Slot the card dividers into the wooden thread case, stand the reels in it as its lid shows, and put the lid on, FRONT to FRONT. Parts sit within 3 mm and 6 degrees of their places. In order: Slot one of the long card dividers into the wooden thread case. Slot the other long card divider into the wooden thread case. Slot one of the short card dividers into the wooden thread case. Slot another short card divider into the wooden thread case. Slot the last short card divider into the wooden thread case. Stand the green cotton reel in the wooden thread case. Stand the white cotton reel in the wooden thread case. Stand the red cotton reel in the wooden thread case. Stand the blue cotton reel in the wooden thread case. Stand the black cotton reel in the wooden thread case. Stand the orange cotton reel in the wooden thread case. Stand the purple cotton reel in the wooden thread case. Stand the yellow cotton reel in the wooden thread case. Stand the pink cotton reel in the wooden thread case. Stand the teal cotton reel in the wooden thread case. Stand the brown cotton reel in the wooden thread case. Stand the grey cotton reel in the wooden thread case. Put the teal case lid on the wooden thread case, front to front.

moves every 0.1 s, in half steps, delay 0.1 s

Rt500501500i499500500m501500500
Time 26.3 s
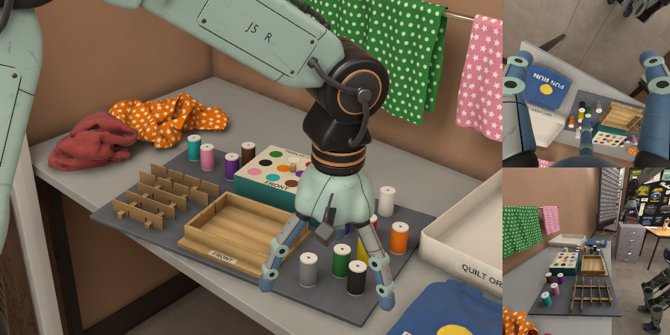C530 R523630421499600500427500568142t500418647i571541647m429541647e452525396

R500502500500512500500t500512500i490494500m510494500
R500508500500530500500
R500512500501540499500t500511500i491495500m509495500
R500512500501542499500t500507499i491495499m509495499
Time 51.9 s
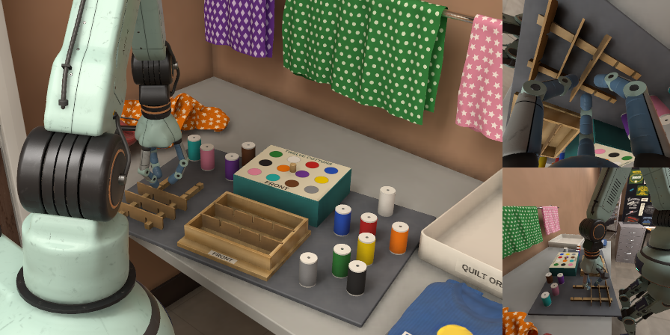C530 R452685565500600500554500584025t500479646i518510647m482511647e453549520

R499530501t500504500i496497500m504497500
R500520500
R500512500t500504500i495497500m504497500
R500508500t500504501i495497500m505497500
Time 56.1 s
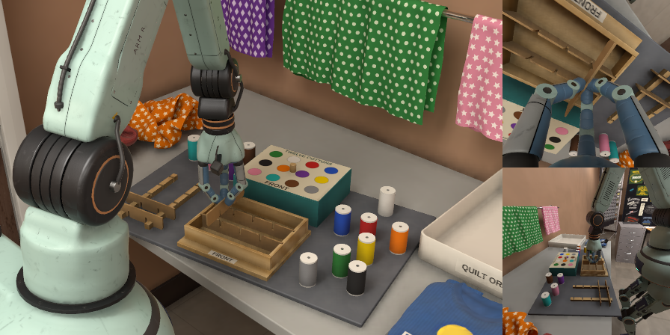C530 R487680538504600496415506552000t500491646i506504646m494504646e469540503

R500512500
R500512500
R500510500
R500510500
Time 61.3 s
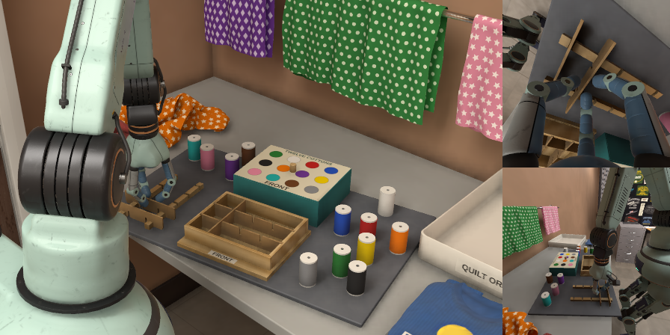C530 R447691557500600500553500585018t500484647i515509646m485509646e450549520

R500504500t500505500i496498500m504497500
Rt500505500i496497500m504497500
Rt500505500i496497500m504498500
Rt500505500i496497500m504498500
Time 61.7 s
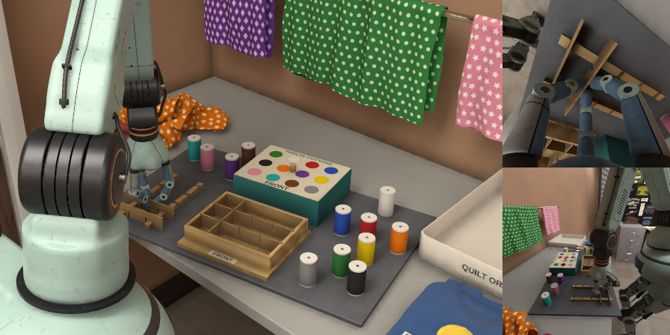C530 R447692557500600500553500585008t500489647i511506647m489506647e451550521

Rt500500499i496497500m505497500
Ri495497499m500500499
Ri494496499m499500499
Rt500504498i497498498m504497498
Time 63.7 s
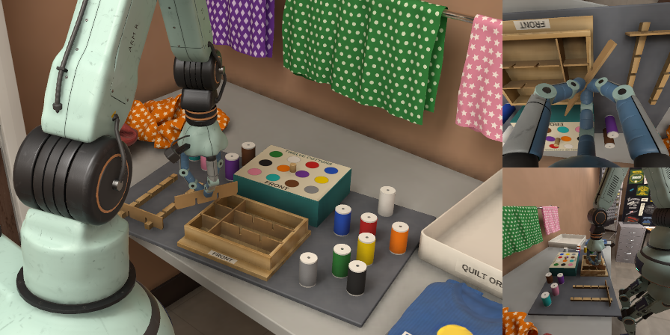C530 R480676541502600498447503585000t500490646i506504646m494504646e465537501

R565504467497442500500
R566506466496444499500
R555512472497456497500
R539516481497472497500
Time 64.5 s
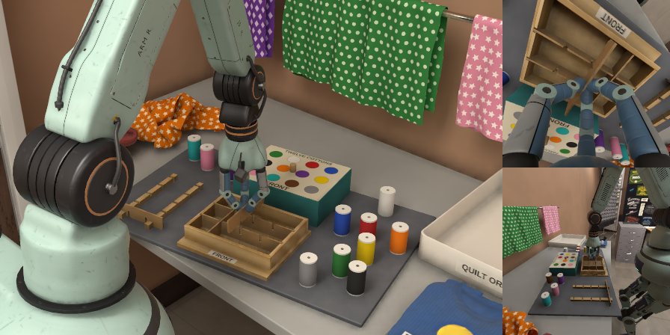C530 R496679533503600497415504552000t500490646i506504646m494504646e474539500

R500502500
R501506499
R501510499503502500500
R500510500
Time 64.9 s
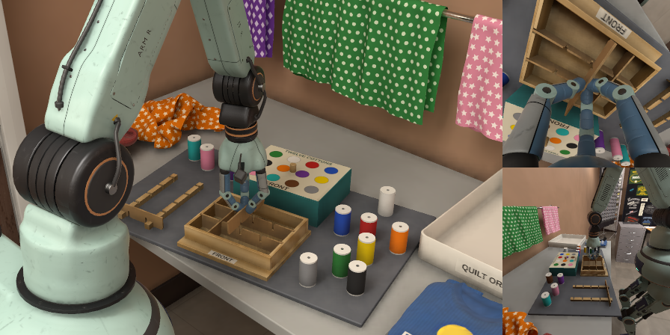C530 R496680532503600498415504553000t500490646i506504646m494504646e474540500

R500510500500500500500
R500512500
R500512500
R500510500
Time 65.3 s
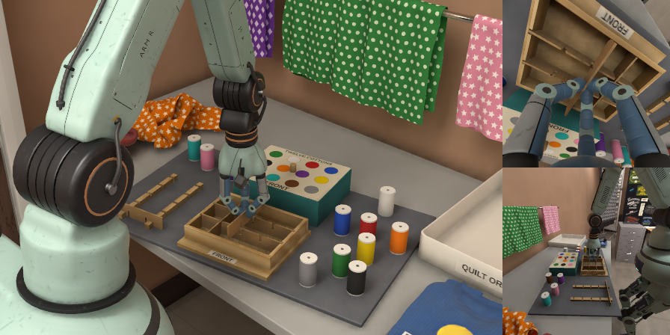C530 R496683532503600498415504553000t500490646i506504646m494504646e475541502

R500510500
R500512500
R500512500
R500510500
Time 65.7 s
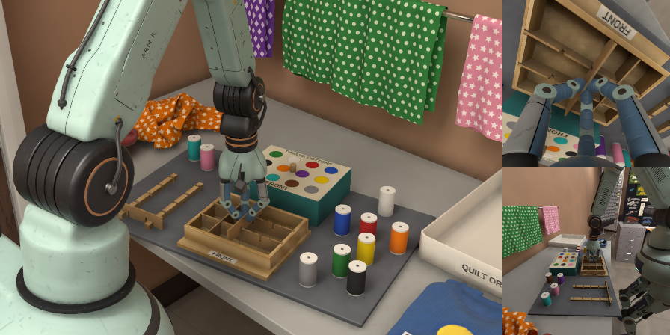C530 R496685532503600498415504553000t500490646i506504646m494504646e476543503

R500510500
R500512500
R500512500
R500510500
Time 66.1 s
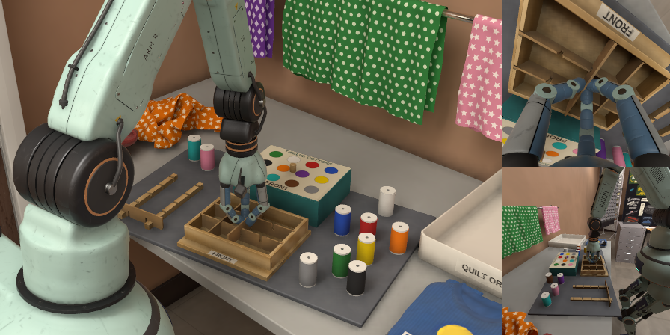C530 R496688532503600498415504553000t500490646i506504646m494504646e477545505

R500508500
hold
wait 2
R500498500t500507497i492495496m507495496
R500496500t500499500i499500500m501500500
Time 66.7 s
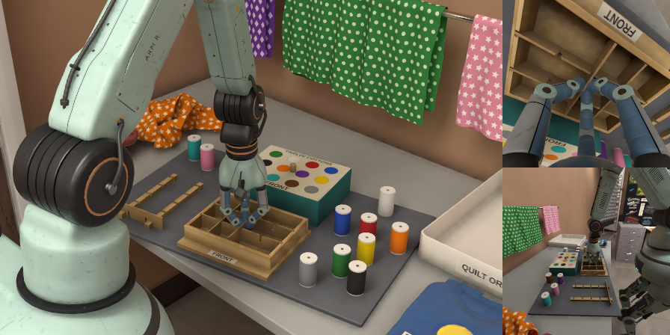C530 R496689532503600498415504553000t500490646i506504646m494504646e478545505

R500494500t500498500i502501500m498501500
Rt500496500i504502500m496502500
R500498500t500495499i506503499m494503499
Rt500495500m494502500
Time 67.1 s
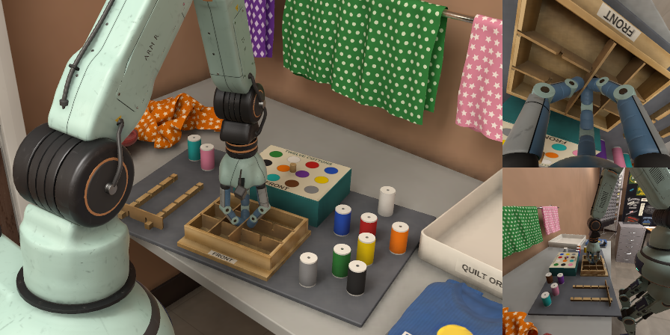C530 R496688532503600498415504553006t500487647i508506646m492506646e477545505

Rt500498500i504502500
hold
R500498500i502500501
R497480500i503500501
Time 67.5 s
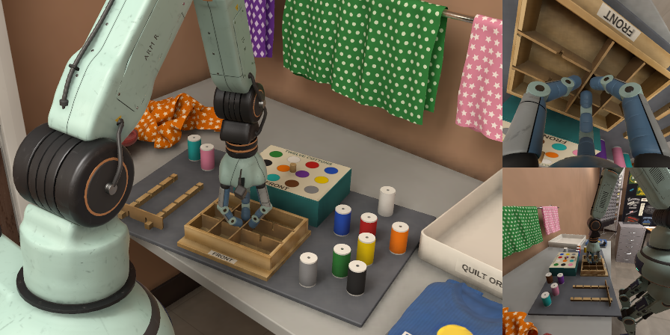C530 R496688533503600498415504553014t500484647i512508646m487508646e477544505

R492464503500504500500t500495500i506503501m495503500
R464466510501520501500
R434478519501538501500
R423488525503552500500
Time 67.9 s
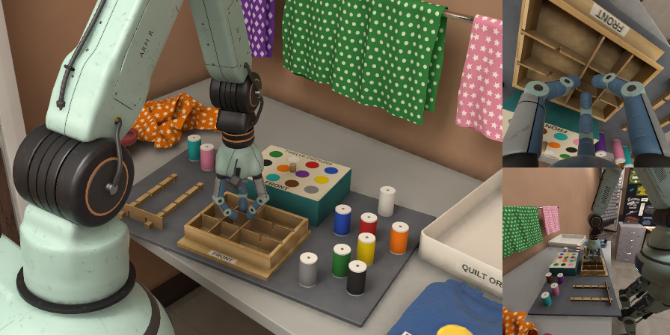C530 R491681534503600498421503561024t500480647i517510647m483510646e471540502

R426494522501558501500
R434498519503558503500
R439500517503560503500
R441500517503560503500
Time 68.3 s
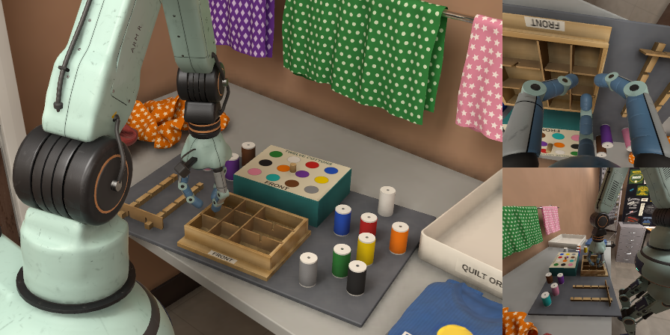C530 R476680539502600499453502588026t500479647i518511647m482510646e464539504

R441500517501558501500
R441500517501558501500
R441500517503560503500
R440500518503560503500
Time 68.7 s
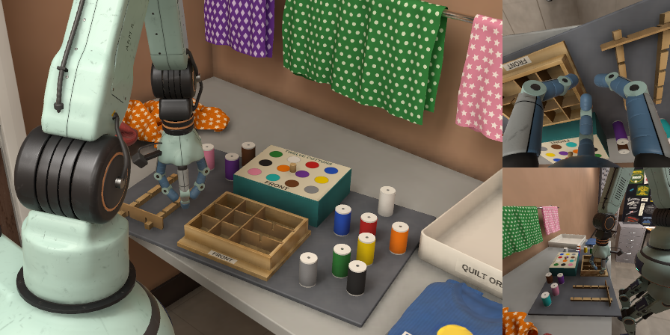C530 R463680542502600499495501600026t500479647i518511647m482510646e458538506

R436502517502560504500
R432504519500558503500
R430508520501554501500
R441512517501542501500
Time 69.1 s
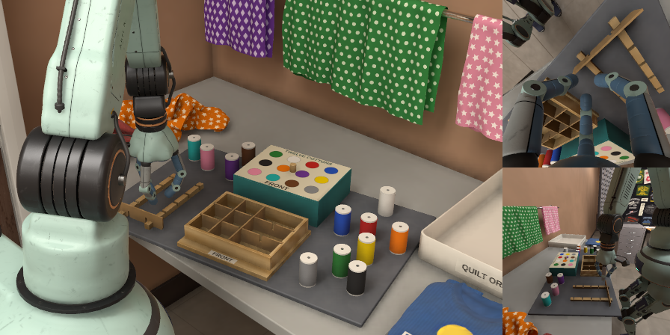C530 R449681546501600499538500592026t500479647i518511647m482510646e450540510

R460516512500528503500
R480510507500514503500
R493504502
R500500500
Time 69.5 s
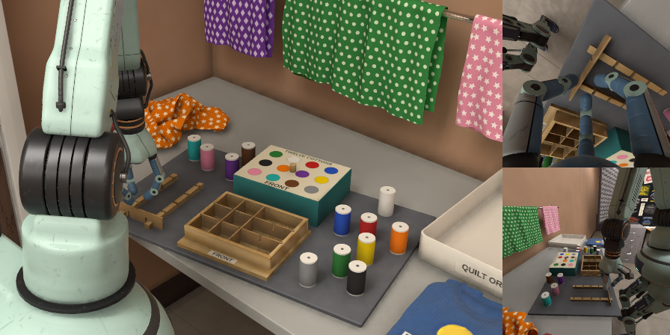C530 R441683549500600500554500584026t500479647i518511647m482510646e448541512

hold
R501502501
R501514501500498500500
R500528503500496500500
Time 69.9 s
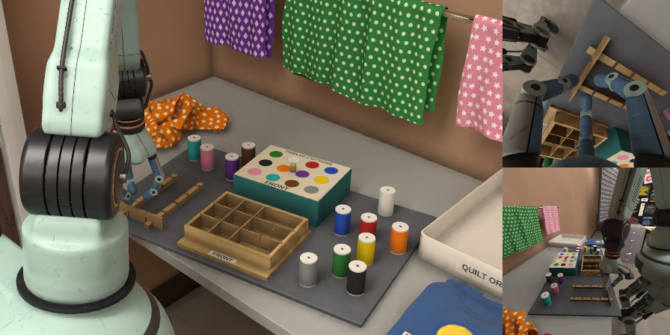C530 R442684549500600500554500584026t500479647i518511647m482510646e448542513

R499532501
R500528500t500505500i495497500m503498501
R500520500
R500514500t500505500m504498500
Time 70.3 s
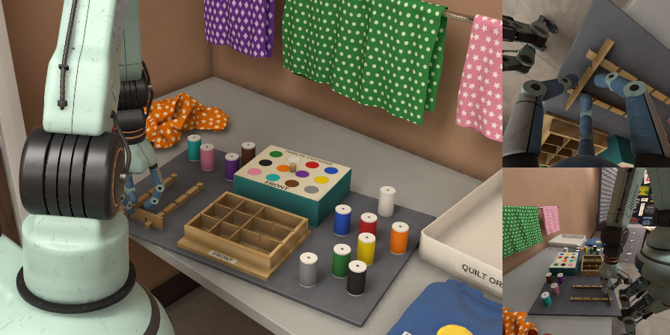C530 R442690549500600500553500585023t500481647i517510647m483510647e448546518

Rt500505500i495497500m505497500
R500504500t500505500i495497500m505497500
Rt500505500i495497500m505497500
Rt500505500i495497499m505497499
